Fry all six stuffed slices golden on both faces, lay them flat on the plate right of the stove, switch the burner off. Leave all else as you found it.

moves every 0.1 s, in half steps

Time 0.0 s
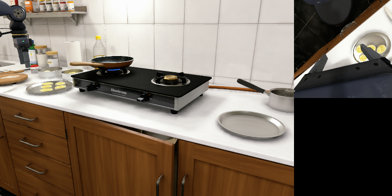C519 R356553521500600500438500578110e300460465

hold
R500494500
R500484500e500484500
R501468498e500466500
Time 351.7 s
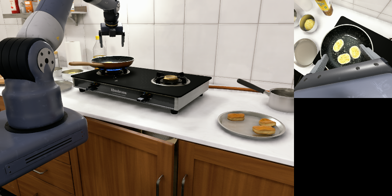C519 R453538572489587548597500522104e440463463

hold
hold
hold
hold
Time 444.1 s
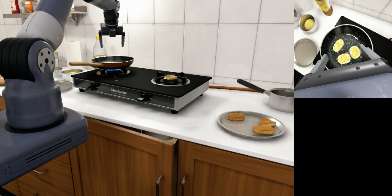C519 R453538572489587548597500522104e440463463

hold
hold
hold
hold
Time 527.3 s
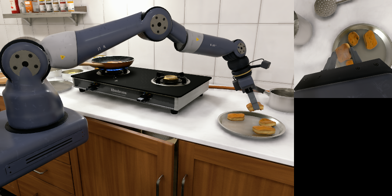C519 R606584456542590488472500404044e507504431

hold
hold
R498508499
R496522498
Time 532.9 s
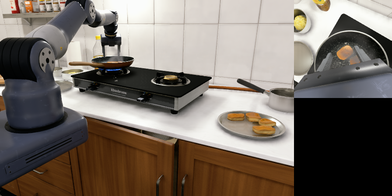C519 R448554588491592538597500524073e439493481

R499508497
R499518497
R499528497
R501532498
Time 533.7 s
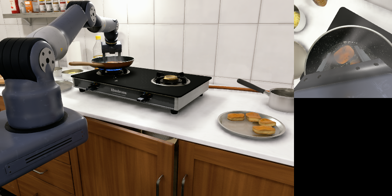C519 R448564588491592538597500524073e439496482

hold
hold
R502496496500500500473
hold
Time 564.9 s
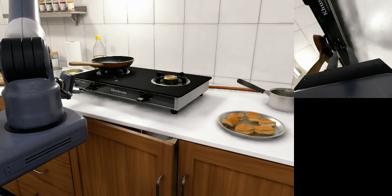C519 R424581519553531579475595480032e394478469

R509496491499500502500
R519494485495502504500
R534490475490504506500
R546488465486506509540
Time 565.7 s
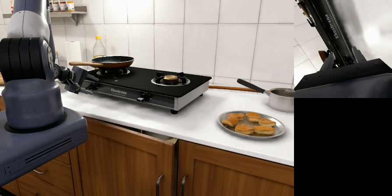C519 R441576506558553563459585467064e410460460

R575478440472534526536
R575480440473538529500
R570482442477536531500
R562486447479530532500
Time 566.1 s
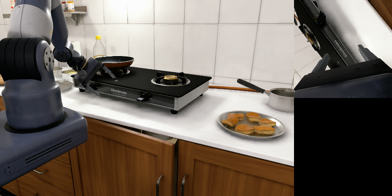C519 R457572493557575535433566466100e424447445

R559490450483524532500
R552496453488520532500
R548498453488516530500
R544500456491514529500
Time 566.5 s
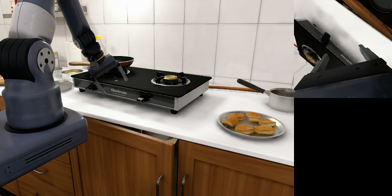C519 R469570483541589518415545473100e435442434

R546500456491516529500
R549500456492516528500
R557504453498520526500
R568508450502524522500
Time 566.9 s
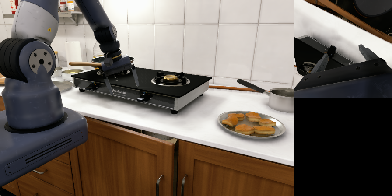C519 R481570474523597510404525484100e444441428

R581510446509528514500
R593512441513534509500
R600514440517536507500
R604516442520534506500
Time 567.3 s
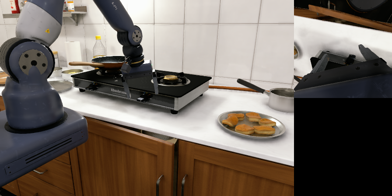C519 R501573461517597515402516510100e456444423

R605516443521532502500
R606516446522528498500
R608516446524524493500
R609516449528522490500
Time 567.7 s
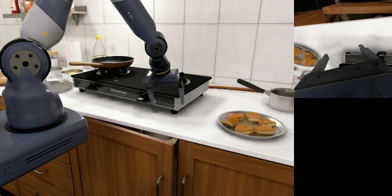C519 R525577449522594527407512533100e471449416

R608516451529520488500
R605516452529518488500
R596514456526516489500
R581510464522514489500
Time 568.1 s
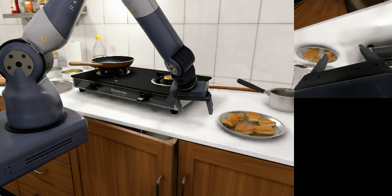C519 R548581438533584542413510549100e485458406

R556506476515510492500
R535502485512506495500
R517500493
hold
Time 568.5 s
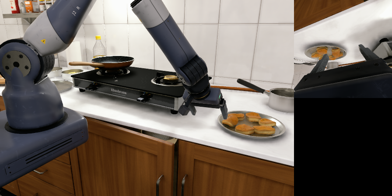C519 R557583434539579548416508554100e491462402

hold
hold
hold
hold
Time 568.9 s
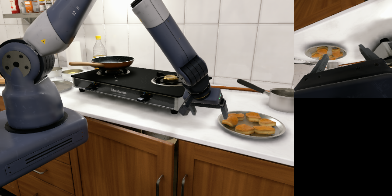C519 R557583434539579548416509554100e491462402

R495500502
hold
R497498501
hold
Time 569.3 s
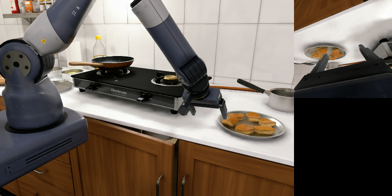C519 R556583434539579548416509554100e490462403

hold
R505498503492494498460
R512498507482484495460
R520496513470468493460
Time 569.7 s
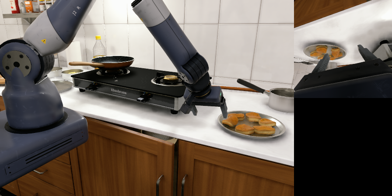C519 R558582435538581545414513549089e490462404

R530496516460456494460
R536496517454450496460
R538496518454446498460
R539494516456442502460
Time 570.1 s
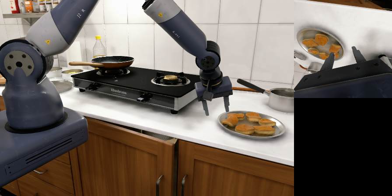C519 R565582439527592529404525507053e492465411

R540496514459440505460
R541500517462440507500
R538506518468442510500
R535516514476450512500
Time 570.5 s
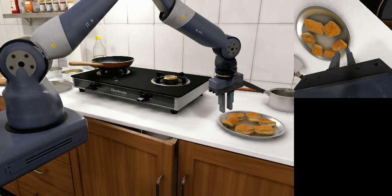C519 R574582443512599511410515458017e499476418

R532526512482458513500
R520530509488472510500
R511528506495486504500
R504522502
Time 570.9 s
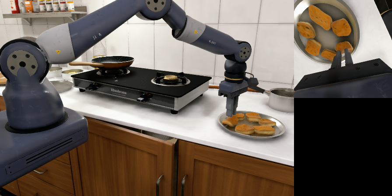C519 R580589445502600502422503438013e505490422

R500520500
R498516499
R498512499
R498508499500500500497
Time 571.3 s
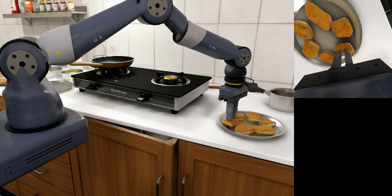C519 R580592445503600503422504438013e506493422

R498508499500500500509
hold
hold
hold
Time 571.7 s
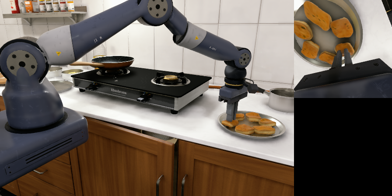C519 R580593445503600503422504438011e506493422

hold
hold
hold
hold
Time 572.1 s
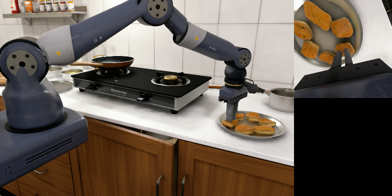C519 R580593445503600503422504438012e506493422

R496492498
R496482498
R496464498
R494448499501500498540
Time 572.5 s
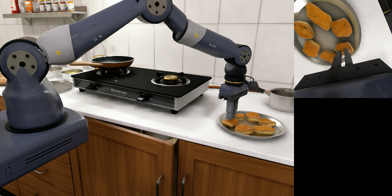C519 R580589445502600503422504438012e506491422

R481440492502500496540
R466434487504500493540
R448430479507500490540
R437430473510500490540
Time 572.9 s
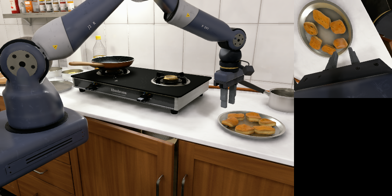C519 R573575443508600506422510438041e497474418

R435430472510500490540
R439436474507500490540
R451452481506500492540
R470470488505500496537
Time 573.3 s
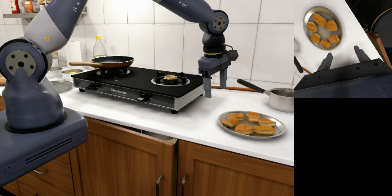C519 R561562438515598512423520439077e483457412

R485486494501500498500
hold
hold
hold
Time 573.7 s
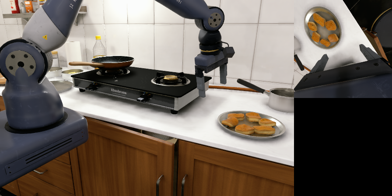C519 R559560437516598513424521439105e481455412

hold
hold
R501498498
hold
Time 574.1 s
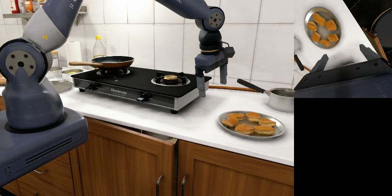C519 R559560437516598513424521439105e481455412

hold
hold
hold
hold
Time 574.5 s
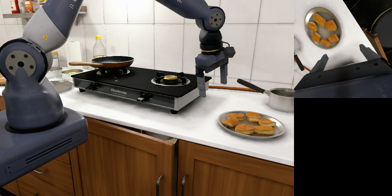C519 R559560437516598513424521439105e481455412

hold
hold
hold
hold
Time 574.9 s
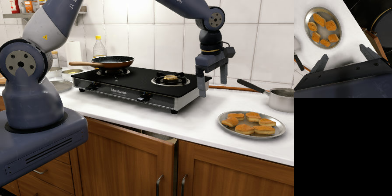C519 R559560437516598513424521439105e481455412

hold
hold
hold
hold
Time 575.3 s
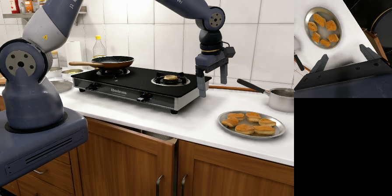C519 R559560437516598513424521439105e481455412

hold
hold
hold
hold
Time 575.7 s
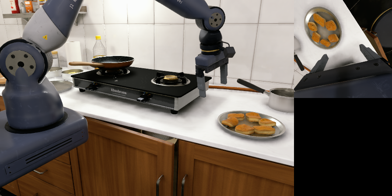C519 R559560437516598513424521439105e481455412

done
